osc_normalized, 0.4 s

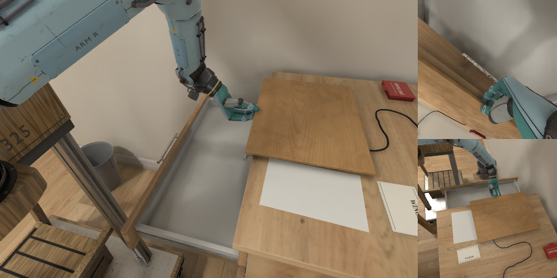R 613 476 854, 100 3 0, 0 -1 -100, 2, tips 15 38 123, 22 54 125, 3 55 125, -12 55 122, -28 52 109. Camera 672 -172 1290, -24 72 -65, 96 29 -3

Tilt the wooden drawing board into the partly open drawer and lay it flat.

[-0.172, 0.002, 0.000, 0.000, 0.000, 0.000, 1.00, 0.000, 0.000, 0.000, 0.000, 0.000, 0.000, 0.000, 0.000, 0.000, 0.000, 0.000, 0.000, 0.000, 0.000, 0.000]
